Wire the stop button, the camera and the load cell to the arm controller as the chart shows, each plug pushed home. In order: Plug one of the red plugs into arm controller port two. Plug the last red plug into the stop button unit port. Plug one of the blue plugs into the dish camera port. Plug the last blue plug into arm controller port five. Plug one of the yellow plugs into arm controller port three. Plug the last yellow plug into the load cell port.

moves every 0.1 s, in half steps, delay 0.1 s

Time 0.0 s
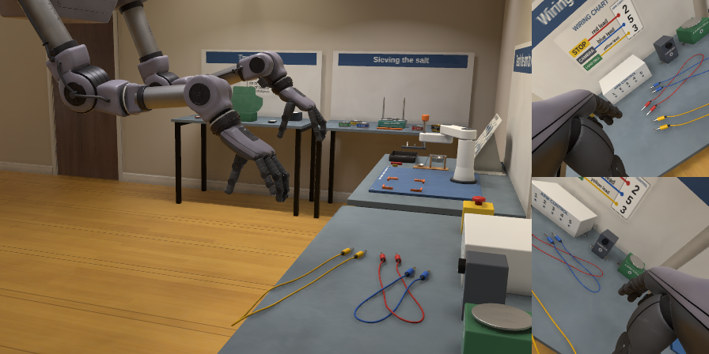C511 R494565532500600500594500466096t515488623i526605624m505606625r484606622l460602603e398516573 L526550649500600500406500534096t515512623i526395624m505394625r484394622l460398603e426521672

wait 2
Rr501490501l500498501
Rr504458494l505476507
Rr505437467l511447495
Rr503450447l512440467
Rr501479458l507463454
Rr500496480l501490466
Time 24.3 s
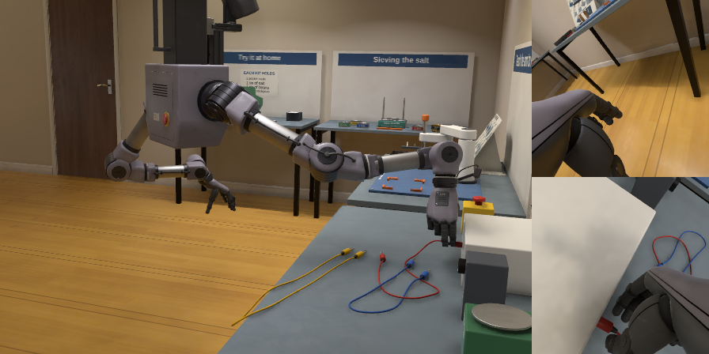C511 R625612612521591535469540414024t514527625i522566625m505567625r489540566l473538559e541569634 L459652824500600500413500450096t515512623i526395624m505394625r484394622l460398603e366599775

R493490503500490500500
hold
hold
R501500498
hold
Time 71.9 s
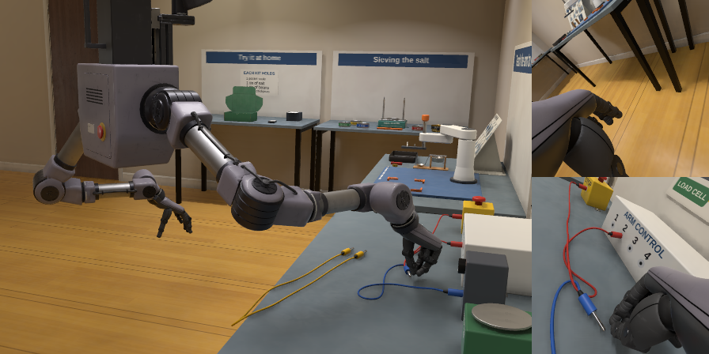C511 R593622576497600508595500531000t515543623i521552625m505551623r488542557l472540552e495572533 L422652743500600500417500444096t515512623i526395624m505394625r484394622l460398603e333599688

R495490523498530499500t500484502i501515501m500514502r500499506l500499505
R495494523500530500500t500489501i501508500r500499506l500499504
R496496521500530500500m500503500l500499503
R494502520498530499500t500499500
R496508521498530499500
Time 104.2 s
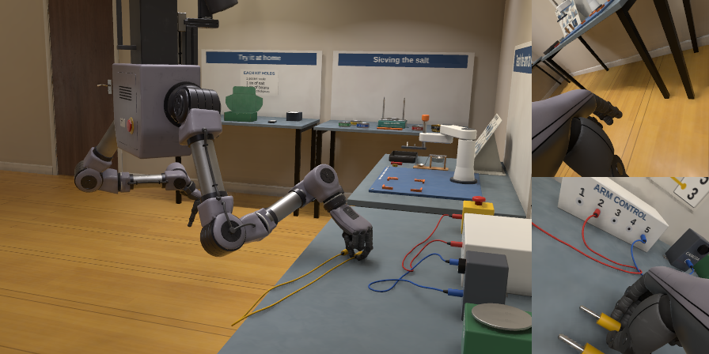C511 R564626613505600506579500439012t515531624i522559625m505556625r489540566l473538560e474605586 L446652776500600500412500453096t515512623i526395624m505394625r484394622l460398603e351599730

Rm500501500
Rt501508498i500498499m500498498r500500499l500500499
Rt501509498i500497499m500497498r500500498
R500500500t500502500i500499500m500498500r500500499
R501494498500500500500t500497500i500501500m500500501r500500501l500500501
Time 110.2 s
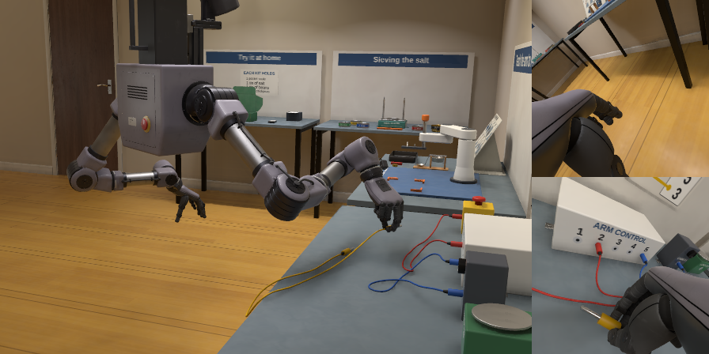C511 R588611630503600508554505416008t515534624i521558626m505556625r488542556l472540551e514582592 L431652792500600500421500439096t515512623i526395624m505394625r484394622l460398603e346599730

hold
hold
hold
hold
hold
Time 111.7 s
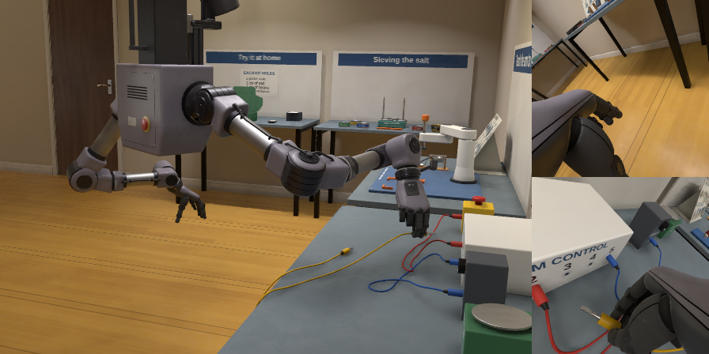C511 R604608605508597523497523403008t515534624i521558626m505555625r488542556l472540551e525567590 L432652791500600500421500439096t515512623i526395624m505394625r484394622l460398603e346599730

R506504494502508501500
R498502499
hold
hold
hold
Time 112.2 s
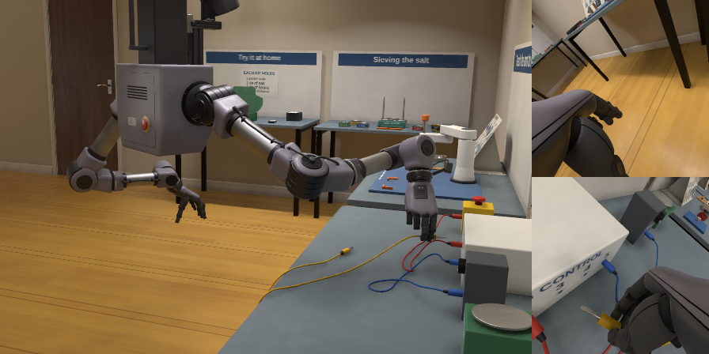C511 R606608603509597524490525404008t515534624i521558626m505555625r488542556l472540551e526568592 L432652791500600500421500439096t515512623i526395624m505394625r484394622l460398603e346599729

hold
R506514502507510497500
R515526503512522496500
R519530503512526496500
R521526504512526496500
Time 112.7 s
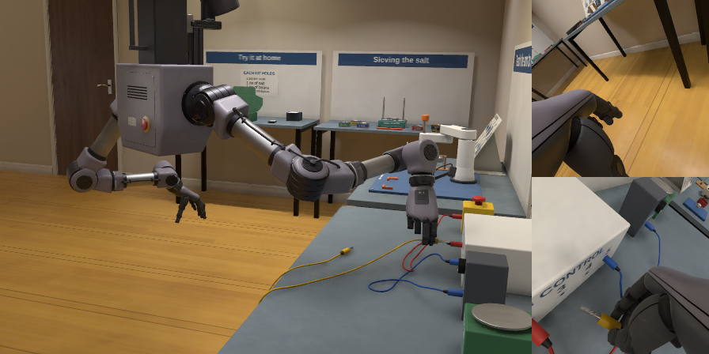C511 R609613604514595529478532408008t515534624i521558626m505555625r488542556l472540551e527571596 L432652791500600500421500439096t515512623i526395624m505394625r484394622l460398603e346599729

R525524502513526494500
R527518498513522494500
R524508496507514497500
R519502496
R517500496
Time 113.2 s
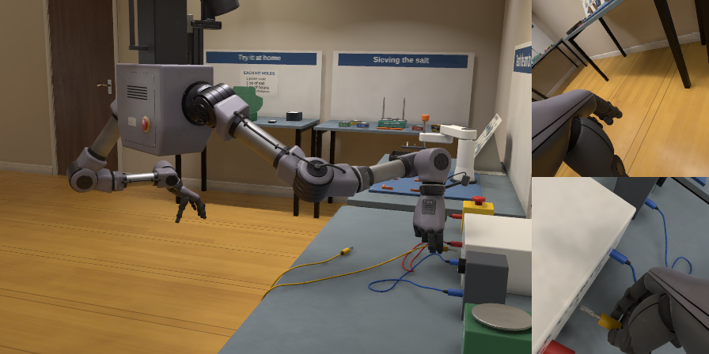C511 R616617604522591534465540415008t515534624i521558626m505556625r488542556l472540551e532573604 L432652791500600500421500439096t515512623i526395624m505394625r484394622l460398603e346599729

R513500494500500500500
R509500497
hold
hold
hold
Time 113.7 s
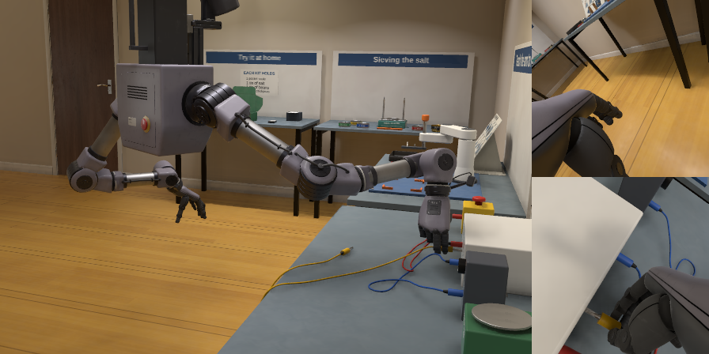C511 R618617603522591534465540415008t515534624i521558626m505556625r488542556l472540551e534573607 L432652791500600500421500439096t515512623i526395624m505394625r484394622l460398603e346599729

R501498498
R507498497
R509498497
R511498498501500498500
R511496498499500497500
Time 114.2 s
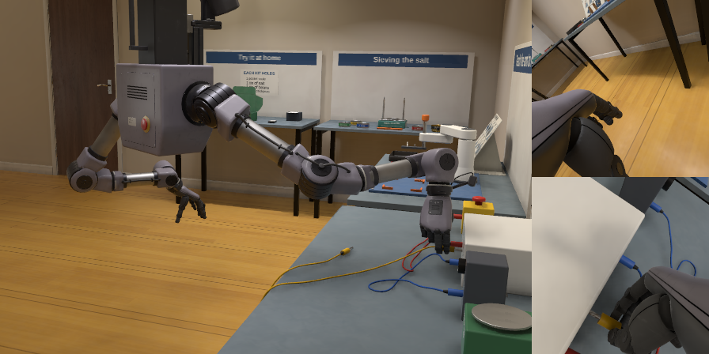C511 R619616602522591535465541416008t514534624i521558626m505556625r488542556l472540551e535572609 L431652791500600500421500439096t515512623i526395624m505394625r484394622l460398603e346599729

R512496496
R517494496
R518494495
R515494495499500497500
R518492495
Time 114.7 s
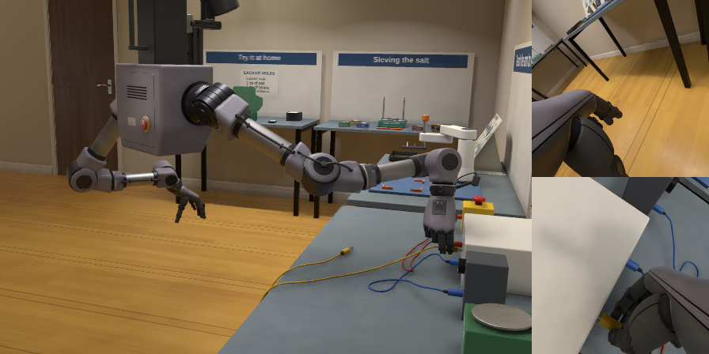C511 R621616602522591535465540415008t514534624i521558626m505556625r488542556l472540551e537571613 L431652791500600500421500439096t515512623i526395624m505394625r484394622l460398603e346599729

R520492494
R523492494
R526492493
R523492494
R519492496
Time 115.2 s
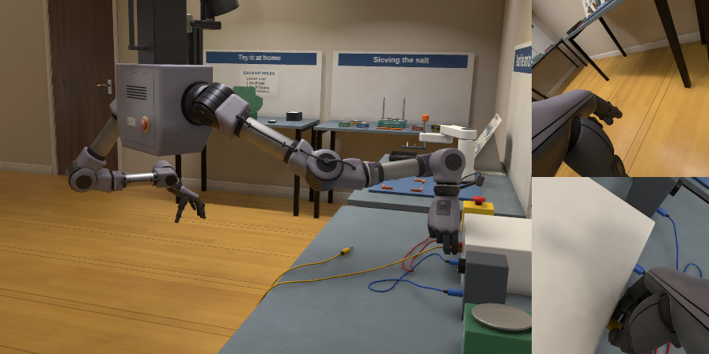C511 R624616601522591535465541415008t514535624i521558626m505556625r488542556l472540551e540568617 L431652791500600500421500439096t515512623i526395624m505394625r484394622l460398603e346599729

hold
R517490496
hold
hold
R508496498499500497500t502513496i499492497m500494497
R503500499498500499500t501503499i500498499m500498499
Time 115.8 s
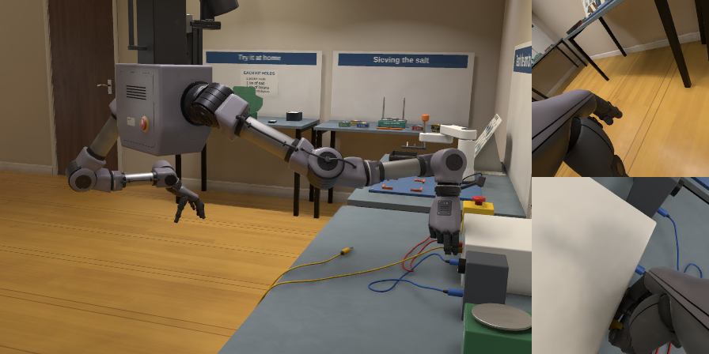C511 R624616601522591534465540415008t513535624i521558626m505556625r488542556l472540551e541568617 L430652791500600500421500439096t515512623i526395624m505394625r484394622l460398603e346599730

R500500500t500499500i500501500m500501500
R499500502
Ri500501500m500501500
Rt500499500i500501500m500501500
Rt500496500i500504500m500504500
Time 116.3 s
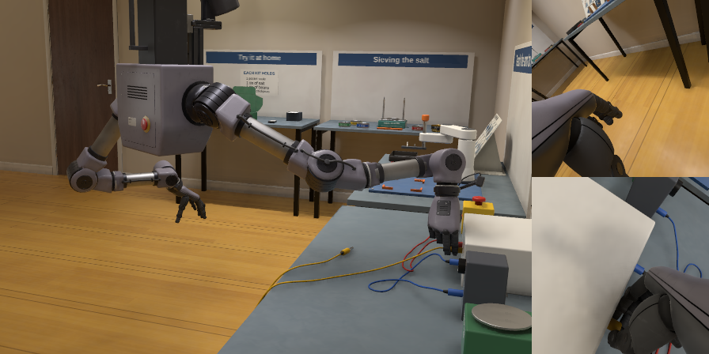C511 R624616601522591534465540415012t513532624i522561626m505558625r488542556l472540551e539570616 L432652791500600500421500439096t515512623i526395624m505394625r484394622l460398603e346599729

Rt500492500i501508499m500509500r500499504l500499503
Rt501495500i501506499m500509500r500499505l501498505
Rt501498500i500503499m500505500r500499505l501498506
R498498499t501501500m500501500r500499505
R491486496502500501500i500499500r500499505l500500503
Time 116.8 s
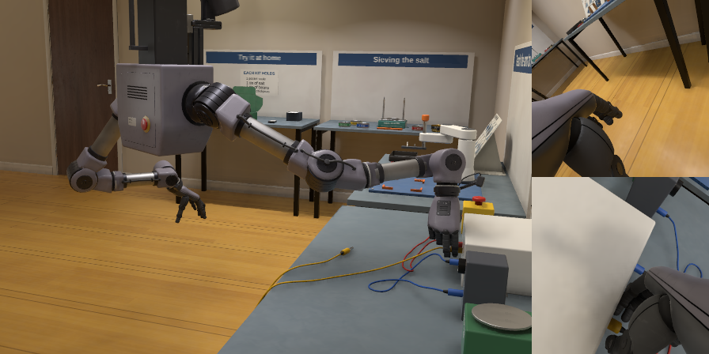C511 R623616601522591534465540415025t514527624i522567625m505567625r489541562l473538557e539570616 L432652791500600500421500439096t515512623i526395624m505394625r484394622l460398603e346599729

R479474496502498501500l500500502
R466468512497486505500
R455472533491470511500
R455480545488458507500
R458486547489452502500
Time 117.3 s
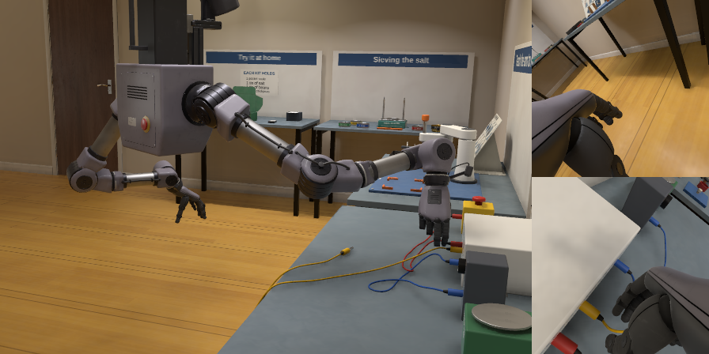C511 R614609606512594532481534408024t515527624i522566625m505566625r489540566l473538559e532573604 L432652791500600500421500439096t515512623i526395624m505394625r484394622l460398603e346599729

R456490550487448499500
R455494555485448497500
R453496562484450495500
R449496567484450492500
R448498566483450489500
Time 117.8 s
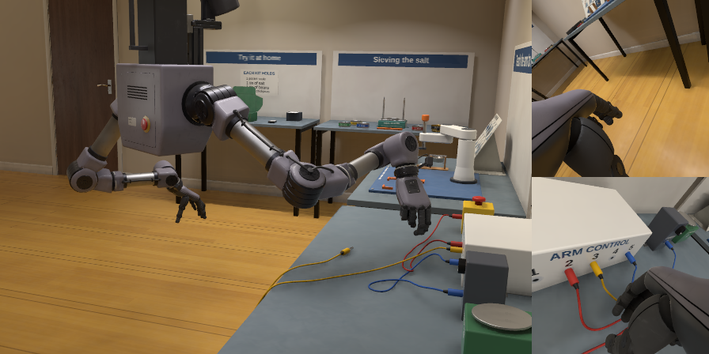C511 R601608621504598520527518405024t515527624i522566625m505566625r489540566l473538559e523576595 L432652791500600500421500439096t515512623i526395624m505394625r484394622l460398603e346599730

R447502568483452486500
R447502571486458484500
R447502571489462484500
R448502569491466487500
R449504567491468492500
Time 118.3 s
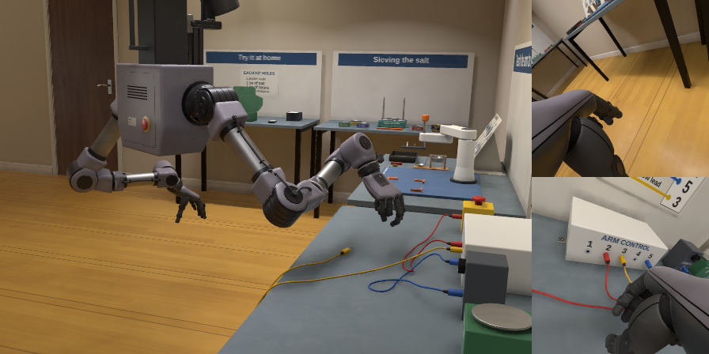C511 R587608639512599510562500422024t515527624i522566625m505566625r489540566l473538559e511593602 L431652791500600500421500439096t515512623i526395624m505394625r484394622l460398603e346599729

R449504572493470496500
R451506573494472501500
R451508573496472507500
R450508575496470509500
R449510576496466509500
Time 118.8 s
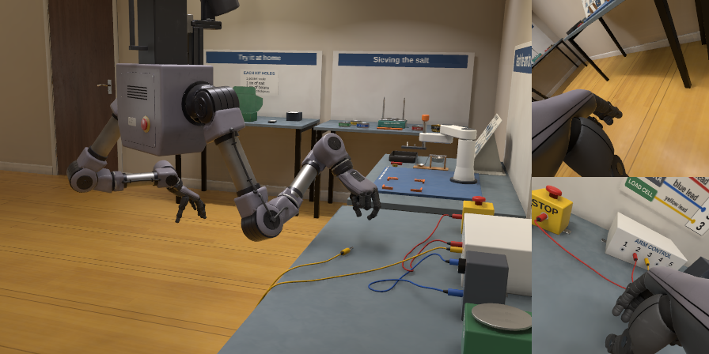C511 R573609658508599508582498442024t515527624i522566625m505566625r489540566l473538559e497610629 L432652791500600500421500439096t515512623i526395624m505394625r484394622l460398603e346599729

R451514573496466507500
R469512544498478503500
R490504515
hold
hold
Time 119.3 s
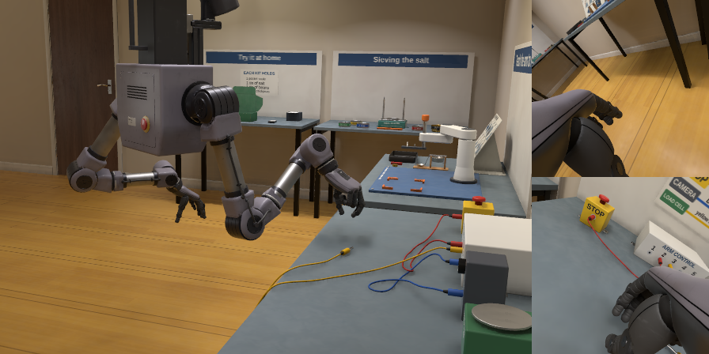C511 R566611668504600507590500457024t515527624i522566625m505566625r489540566l473538559e488614643 L432652791500600500421500439096t515512623i526395624m505394625r484394622l460398603e346599729

B499499499
B493495490
B483489475
B474484463
B475484464
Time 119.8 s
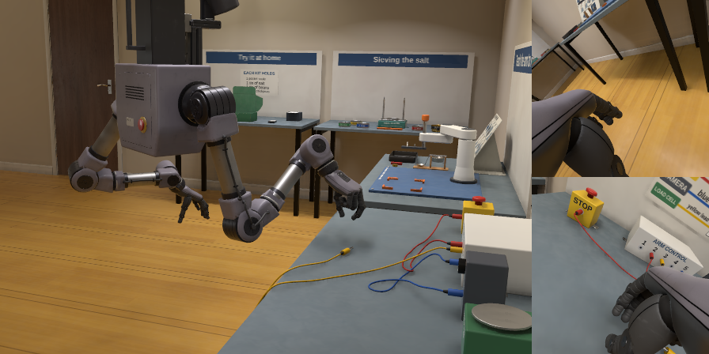C511 R563611653504600507587500451024t515527624i522566625m505566625r489540566l473538559e483614632 L436652784500600500417500444096t515512623i526395624m505394625r484394622l460398603e347599728

B484489477
B491493486
B488489480
B479482467
B475479463
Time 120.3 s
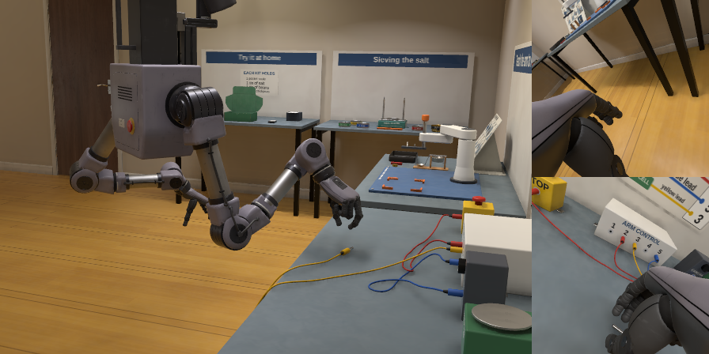C511 R557611630505600507582500443024t515527624i522566625m505566625r489540566l473538559e475614615 L444652773500600500412500452096t515512623i526395624m505394625r484394622l460398603e349599724

B481484472
hold
hold
hold
hold
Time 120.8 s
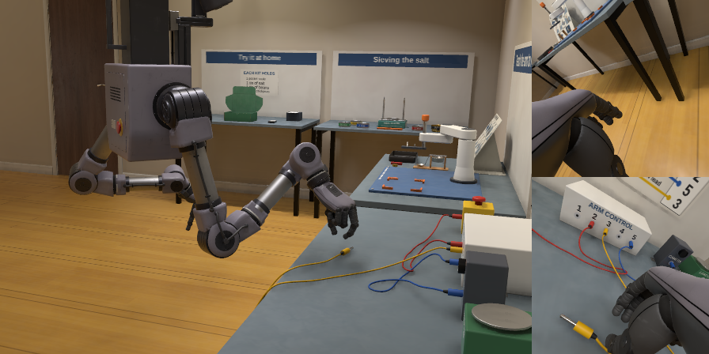C511 R553611617505600507579500439024t515527624i522566625m505566625r489540566l473538559e471614607 L447652765500600500410500456096t515512623i526395624m505394625r484394622l460398603e350599721

hold
R498500499
hold
hold
hold
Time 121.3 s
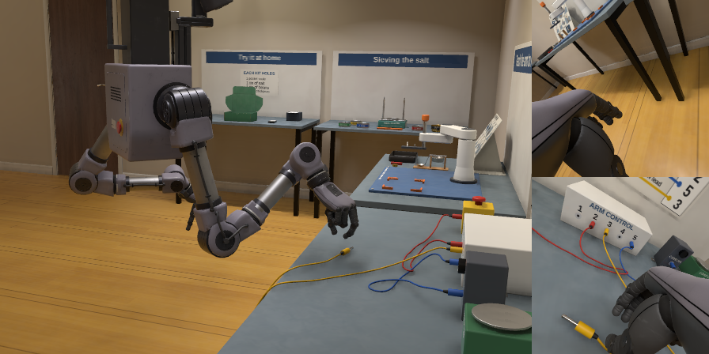C511 R553611616505600506579500439024t515527624i522566625m505566625r489540566l473538559e470614607 L446652764500600500410500456096t515512623i526395624m505394625r484394622l460398603e350599721

R507520507
R514540519
R513550520
R510550514
R506546506
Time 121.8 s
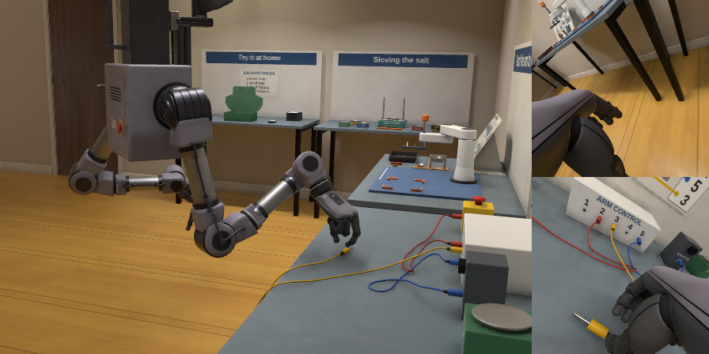C511 R555621619504600506579500439024t515527624i522566625m505566625r489540566l473538559e467615610 L446652764500600500410500456096t515512623i526395624m505394625r484394622l460398603e350599721

R502536501t500501500i500499500m500499500
R500522500t500505500i500496500m500496500
R500512500m500496500
Rt500504500i500496500m500496500
Rt500504500i500496500m500496500
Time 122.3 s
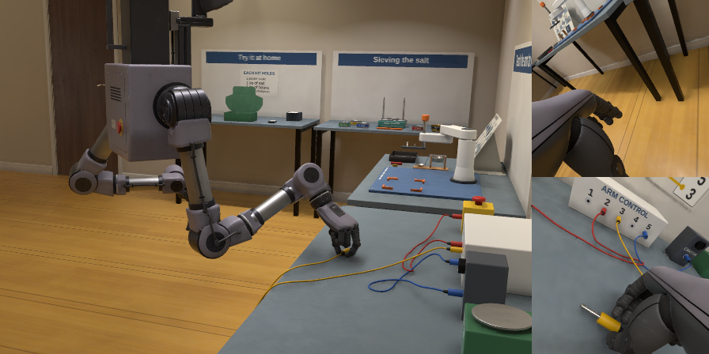C511 R556626619505600506579500439017t515531624i522562625m505563625r489540566l473538559e464615609 L446652763500600500410500456096t515512623i526395624m505394625r484394622l460398603e350599721

Rt500505500i500496500m500496500
Ri500496500m500496501
Rt501500500i500501500m500496501
Ri500501500m500496501
Rm500495500
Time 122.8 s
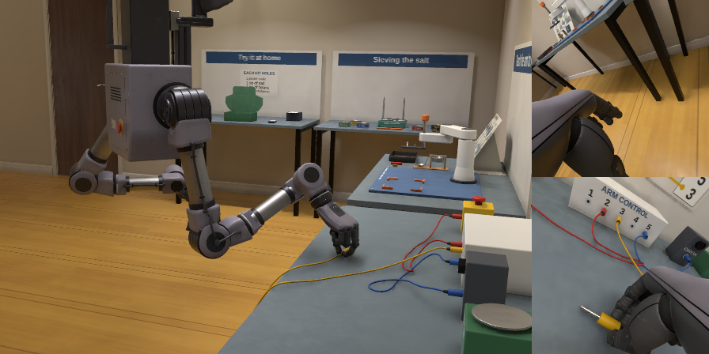C511 R556626619505600506579500439012t515532625i522561625m505557625r489540566l473538559e464615609 L447652763500600500410500456096t515512623i526395624m505394625r484394622l460398603e350599721

Rm500495500
Rt500506498i500497499m500498499
Rt501515496i499494498m500497498r500500498l500500498
Rt501521493i499491497m500493496r500500497
R499494490500502500500t502521493i499490497m500491496l500500497
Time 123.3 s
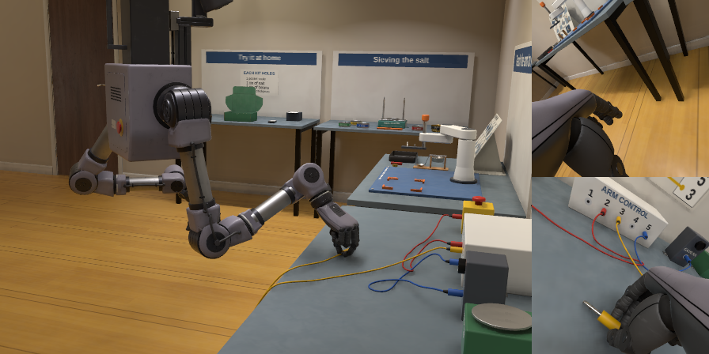C511 R556626619505600506579499439008t515535624i522560625m505555625r489540564l473538558e464615609 L446652764500600500410500456096t515512623i526395624m505394625r484394622l460398603e350599721

R506466461501510498500r500500497
R515444429501520498500r500500497l500500498
R523446408500526500500t502520492i499489496m500490495l500500498
R524460399497528501500r500501497l500500498
R523472398497528501500
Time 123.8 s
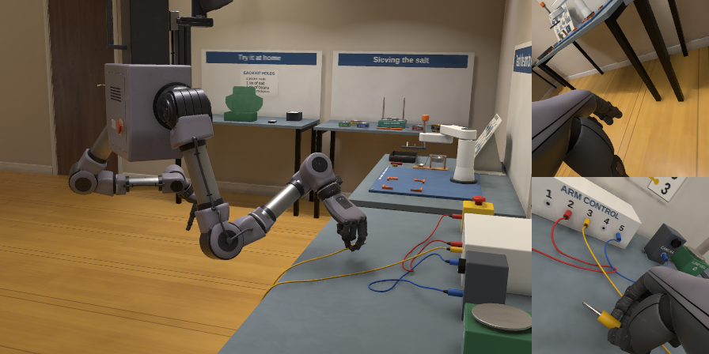C511 R560615600507600505567499425007t515535624i522560625m505555625r489541560l473538554e476609586 L447652763500600500410500456096t515512623i526395624m505394625r484394622l460398603e350599721

R522478400497528501500r500501497l500501498
R527478396494528501500
R527480396493528503500
R527484399497532505500r500501499l500501498
R527488396500536507500
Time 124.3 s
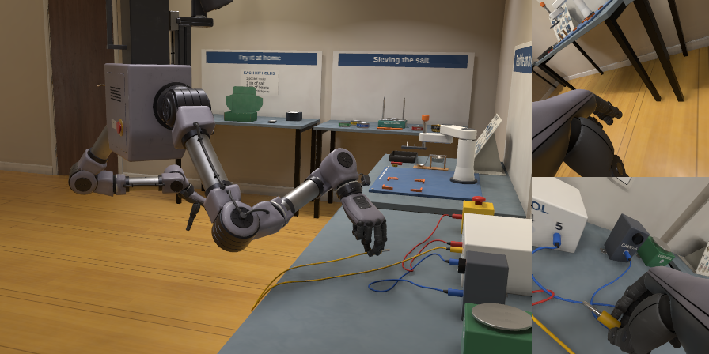C511 R567610572505600499544497410007t515535624i522560625m505555625r488542557l473539552e485587556 L446652764500600500410500456096t515512623i526395624m505394625r484394622l460398603e350599721

R529488395503540507500
R530488394504542505500
R528490397506540502500
R531494396509536497500
R534500398511528490500
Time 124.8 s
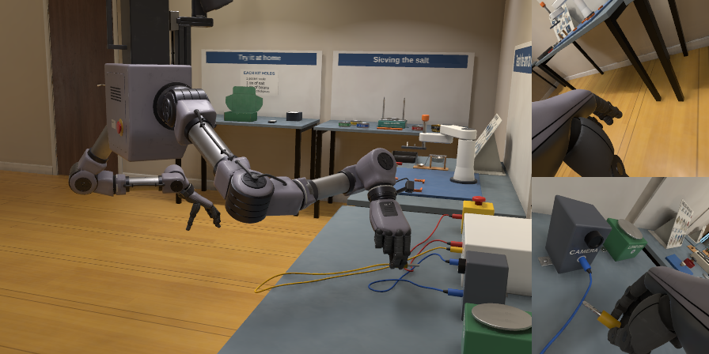C511 R575608544502600504508504400007t515535624i522560625m505555625r488543556l472540551e492567545 L446652764500600500410500456096t515512623i526395624m505394625r484394622l460398603e350599721

R531504415509520489500
R516504456504510493500
R505502492
hold
hold
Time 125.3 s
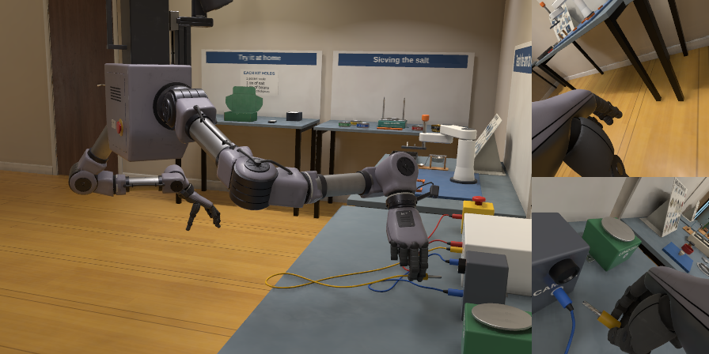C511 R579608533508599508499508400007t515535624i522560625m505555625r488543556l472540551e493563543 L446652764500600500410500456096t515512623i526395624m505394625r484394622l460398603e350599721

hold
hold
hold
R502500501
R502500501
hold
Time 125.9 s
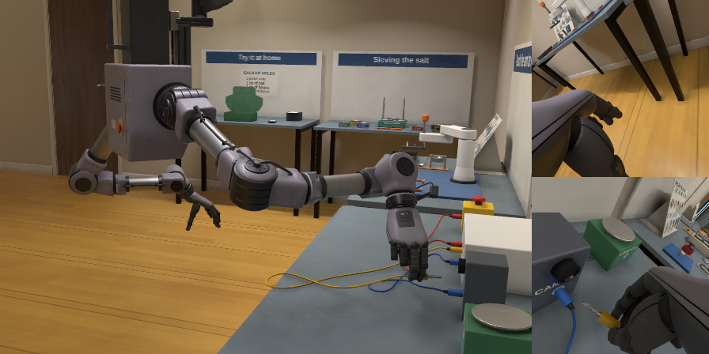C511 R579608533508599508499508400007t515535624i522560625m505555625r488543556l472540551e493564543 L446652764500600500410500456096t515512623i526395624m505394625r484394622l460398603e350599721

hold
B499499500
B492493501
B483484502
B473475504
B464467505
